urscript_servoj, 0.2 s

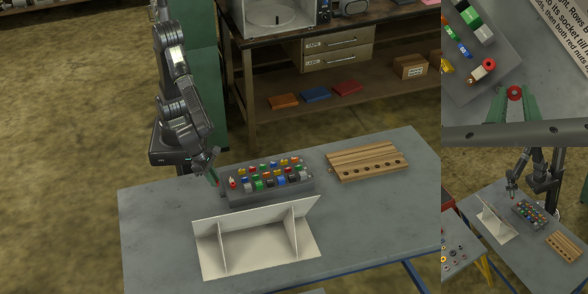R joints -26 28 99 24 40 -62, 475 198 121, 12 35 -93, 95 -32 1, 20. Torso joints 501. Base. Camera 1804 364 1406, -76 -7 -64, -2 100 -9
servoj([-0.4492, 0.4853, 1.7233, 0.4129, 0.6992, -1.0839])
rq_move(209)
set_torso([0.501])
set_base([0.000, 0.000, 0.0000])

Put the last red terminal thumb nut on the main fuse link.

servoj([-0.5581, 0.4448, 1.7939, 0.4307, 0.6660, -1.0744])
rq_move(255)
set_base([0.000, 0.000, 0.0001])
